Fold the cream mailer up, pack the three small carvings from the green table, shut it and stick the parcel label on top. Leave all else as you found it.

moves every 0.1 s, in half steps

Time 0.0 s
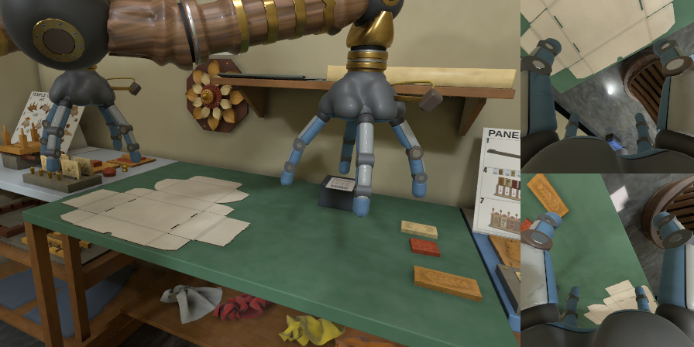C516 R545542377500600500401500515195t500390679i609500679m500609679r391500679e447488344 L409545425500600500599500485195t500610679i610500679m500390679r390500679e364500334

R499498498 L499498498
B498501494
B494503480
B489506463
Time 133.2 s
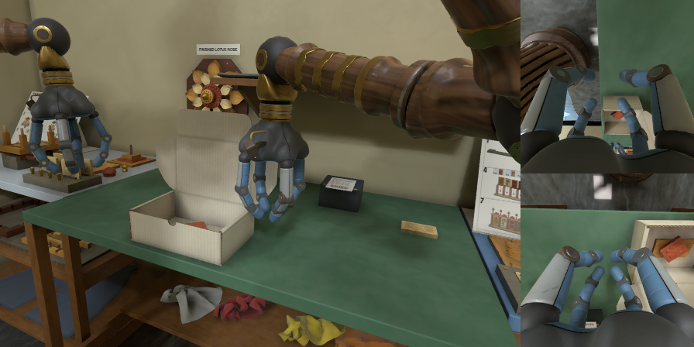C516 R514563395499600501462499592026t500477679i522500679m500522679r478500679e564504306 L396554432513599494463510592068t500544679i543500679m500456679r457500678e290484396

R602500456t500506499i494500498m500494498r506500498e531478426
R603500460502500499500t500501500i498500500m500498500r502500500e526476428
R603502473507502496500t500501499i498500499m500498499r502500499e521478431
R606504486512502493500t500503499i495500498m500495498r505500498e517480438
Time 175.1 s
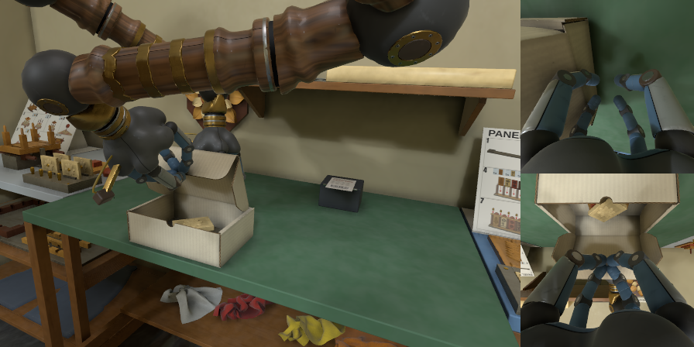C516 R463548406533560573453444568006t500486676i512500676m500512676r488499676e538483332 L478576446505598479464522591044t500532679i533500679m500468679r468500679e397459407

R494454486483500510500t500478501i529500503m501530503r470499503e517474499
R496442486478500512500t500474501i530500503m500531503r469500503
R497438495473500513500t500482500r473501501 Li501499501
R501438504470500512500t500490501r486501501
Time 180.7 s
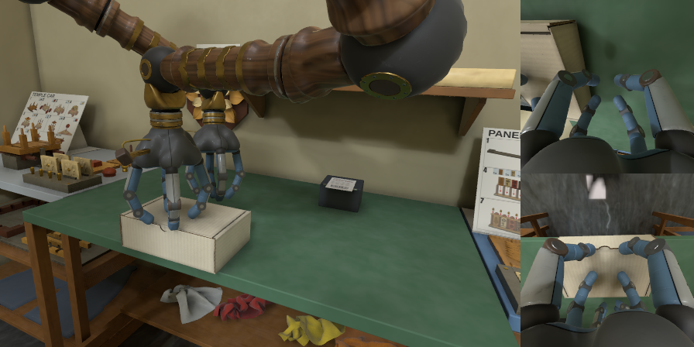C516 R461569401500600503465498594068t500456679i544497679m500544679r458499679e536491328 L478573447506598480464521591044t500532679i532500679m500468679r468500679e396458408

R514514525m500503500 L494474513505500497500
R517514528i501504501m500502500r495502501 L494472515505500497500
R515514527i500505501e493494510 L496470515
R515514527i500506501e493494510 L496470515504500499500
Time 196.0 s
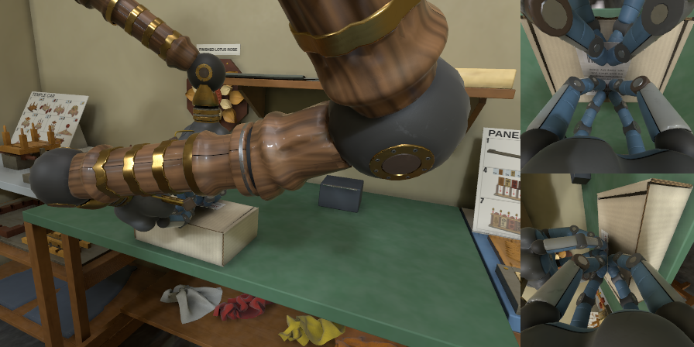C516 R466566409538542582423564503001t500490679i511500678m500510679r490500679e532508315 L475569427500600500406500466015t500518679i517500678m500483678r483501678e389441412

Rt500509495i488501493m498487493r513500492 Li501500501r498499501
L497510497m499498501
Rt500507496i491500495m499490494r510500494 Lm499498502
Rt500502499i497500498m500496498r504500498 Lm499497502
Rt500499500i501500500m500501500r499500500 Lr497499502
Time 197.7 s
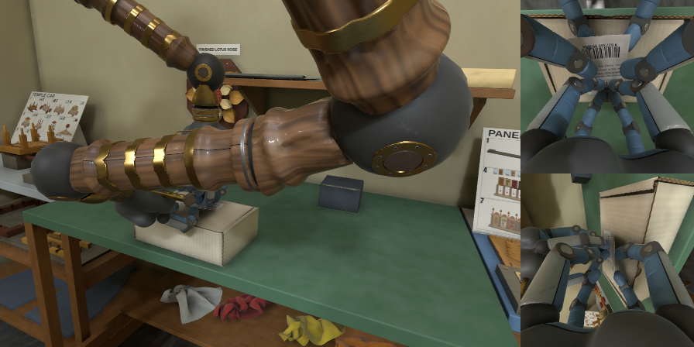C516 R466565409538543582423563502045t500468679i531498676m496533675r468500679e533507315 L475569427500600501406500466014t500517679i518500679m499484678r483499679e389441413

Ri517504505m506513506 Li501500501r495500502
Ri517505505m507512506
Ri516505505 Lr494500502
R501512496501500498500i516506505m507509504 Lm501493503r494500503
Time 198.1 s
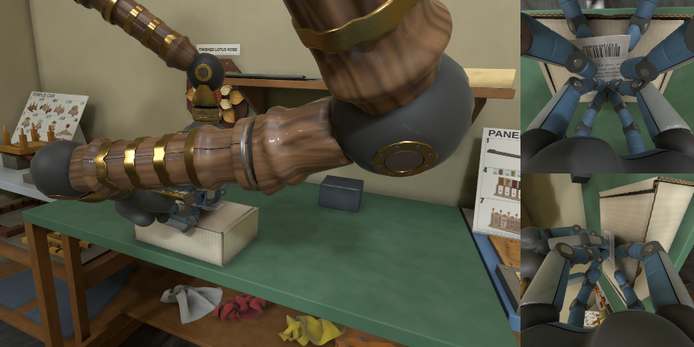C516 R466564409537543582423563502047t500468679i534497678m497536679r468500679e533507315 L475569427500600500406500466014t500517679i518500679m499483678r482499678e389442412

R500504494493500502500i515507505m508508504 Lt500502500m501492503
R497494489486500504500m508507503 Lr495501503
R493494479488500505500i512506503m507504501
R485496471493500502500i507505501m504500500 Li502500501m501493504r494501503
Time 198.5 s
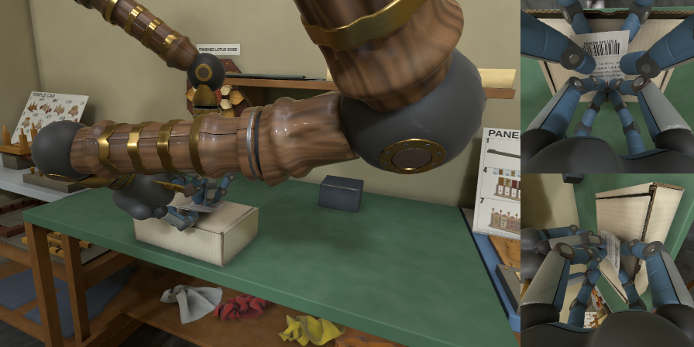C516 R465563407536551578420560497052t500468679i543501681m504540682r468500679e535506314 L475569427500600500406500466017t500519679i518501679m500482678r483500678e388441413

R483500466495500503500i504504501m502498500 Lt500499500
R481500464493500502500i500503500m498494498
R478504454488502505500i498502500m496493497 Li502499501
R473510442481502509500i497501499m496494498 Lm501492504
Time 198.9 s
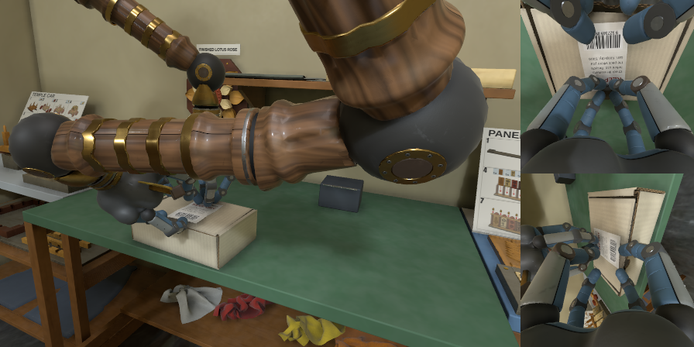C516 R462564399534557575419558493046t500468679i539501681m502534680r468500679e534508313 L475569426500600500406500466016t500518679i518501679m502483679r482501679e388441413

R471510440478500511500i498502499 Lr494499503
R471508446481500509500i501503499 Li501498501
R482506468486502504500i502504500 Li501498501m497494503r494498503
R492504485 Lm499504498r502499499
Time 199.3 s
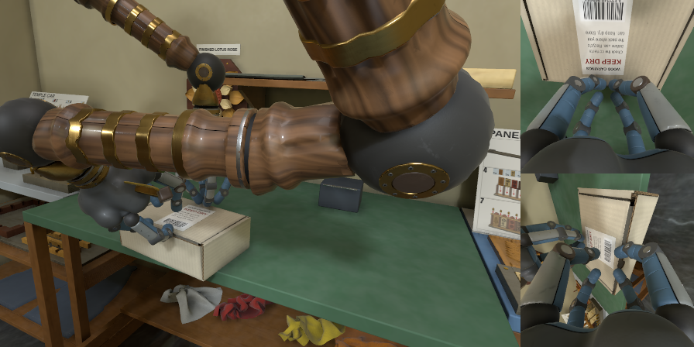C516 R458566391531566569416553487043t500468679i533498679m499531679r468500679e534510310 L475569426500600499406500466022t500517678i518502679m500476682r477500681e388441413

Ri504506501 Lm499506497r505500498
Ri505507501m501501500 Li502496502
Rt500503500i500505501m501497500r502500500 Lt500501501
R497498495t500508500i493503500m501492500r508500500 Lr501500499
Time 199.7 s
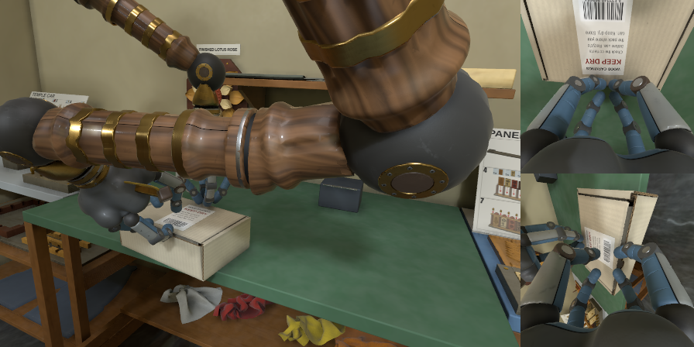C516 R458566391531566568416553487040t500470679i532498679m499529679r469500679e534510310 L475569426500600499406500466016t500517679i517502679m500481679r482500679e388442413

R500494500t500511500i489503500m501489500r512500500 Li502495501
R500486500t500503499i495502498m500496498r504500498
R498482499t500511494i482501491m500483491r516500491 Lt500502501
R497480495t500520489i471500483m500471483r528500483
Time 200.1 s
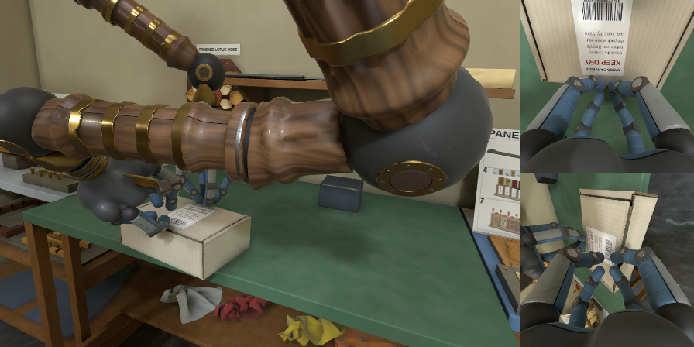C516 R458563391531567568416553487012t500483675i516500674m500514674r484500674e534509310 L475569426500600499406500466015t500516678i517500678m500481679r482500679e388442412

R494482490t500498502i503500503m500504503r496500503 Lt500503502i503496502
R488490478495504503500t500493506i508500508m500510508r491501508 Lt500504502
R479502465492508506500t500494503i507501504m500507504r493501504
R475516462490510506500t500509495i488500493m500487493r512500493
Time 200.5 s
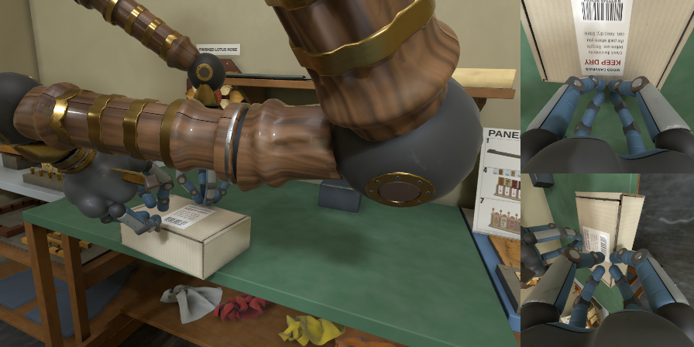C516 R456562386531570564414550487019t500480678i519500678m500519678r480500678e532512310 L475569426500600499406499466015t500516678i517500678m500481679r482500679e388442412

R479530465488510505500t500500501i500500501m500501501r500500501 Lt500505502
R483546472488510505500 Li503495502
R488554482490510506500t500495503
R496554493493506504500 Lt500505503
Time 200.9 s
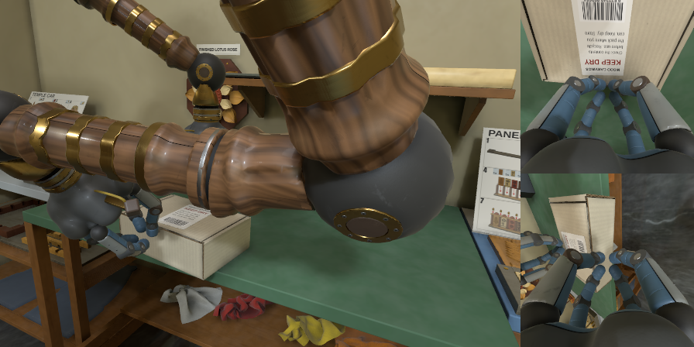C516 R452573380533576555411545490018t500481679i519500679m500519679r481500679e527518307 L475569426500600499406500466016t500517678i517500678m500481679r482500679e388442413

R501546502495504503500 Lt500505503i503495503
R506538510 Lt500506503
R507530512 Li504496503
R506518508
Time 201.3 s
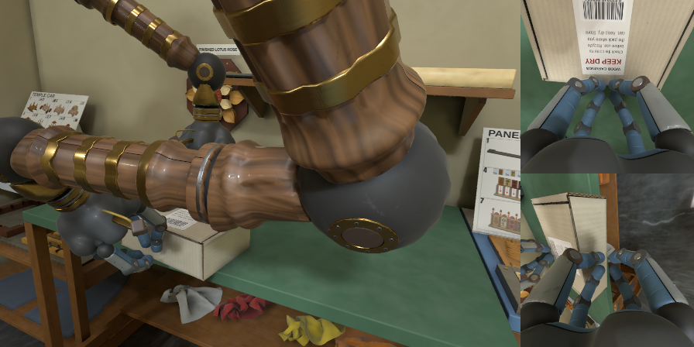C516 R453581382533577554411545491019t500480679i519500679m500519679r481500679e526519305 L475569426500600499406500466017t500518679i516499679m500481679r482500679e389442412

Li505497502
hold
Li506498502
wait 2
R498500499 Li506499503
hold
R498500501 Lt500506503
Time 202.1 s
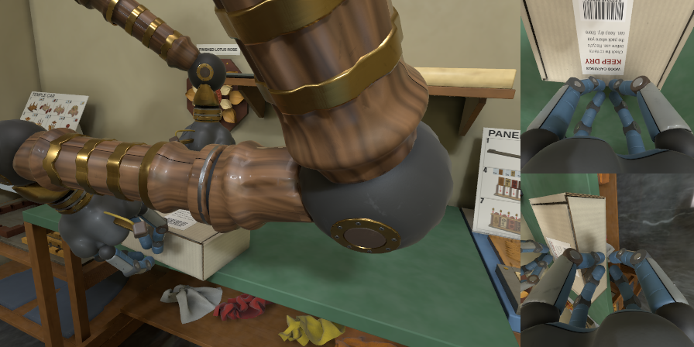C516 R453581382533578554411545491019t500480679i519500679m500519679r481500679e526519305 L475569426499600499406499466016t500517678i517498678m500481679r482500679e389442412

Li507500503
hold
hold
R502500501 L496502501i506500503
R505500505500498500500 L496494501
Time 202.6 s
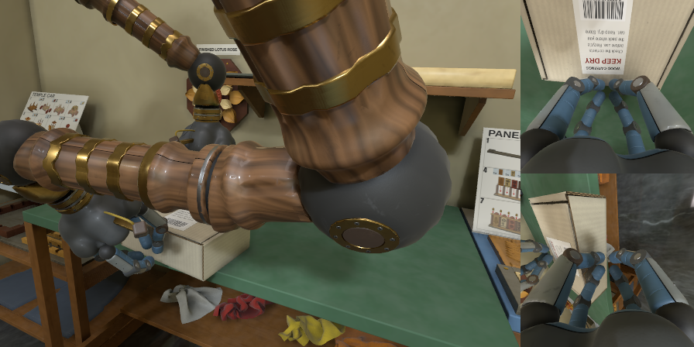C516 R453581382533578554411544491019t500480679i519500679m500519679r481500679e526519305 L475569427499600500406499466018t500519679i519499679m500481679r482500679e389441412

R508500508500496500500 L496488499i505501502
R509500511500496500500 L497484497t500502501
R511498513500496500500 L497486497t500496498i497501498
R515498519500494500500 Lt500495498i495501498
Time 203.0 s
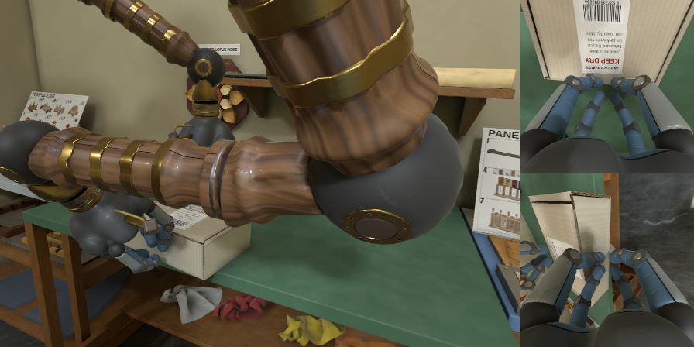C516 R455582385531578555411544488019t500481678i519500679m500519679r481500679e528517306 L474567427500600500406500466021t500522681i522500681m500481679r482500679e387440413

R519500522500492500500 Lt500496498
R518500524500492500500 L500498500
R518500524500492500500t500499501
R518500524500492500500
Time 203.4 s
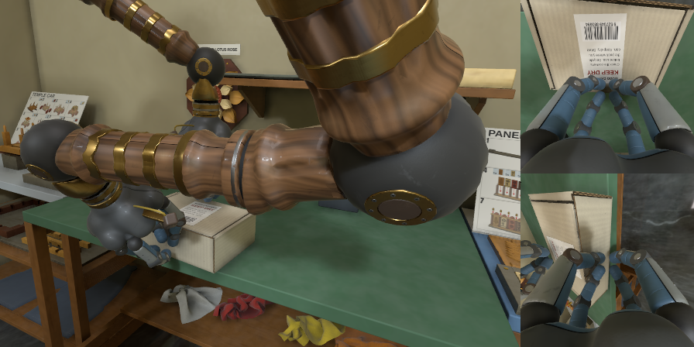C516 R459582390528578556412545483018t500481678i519500679m500519679r481500679e532513307 L475566427500600500406500466017t500518679i518500679m500481679r482500679e387440413

R519500522500492500500
R517500521500494500500
R511498513t500498501
hold
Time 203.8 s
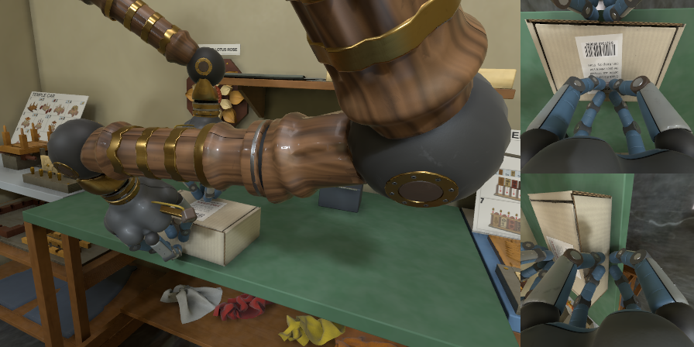C516 R463582395526578557413545479019t500481679i519500679m500519679r481500679e535510307 L475566427500600500406500466017t500518679i518500679m500481679r482500679e387440413

hold
hold
hold
L505510497
L511520499e523522492
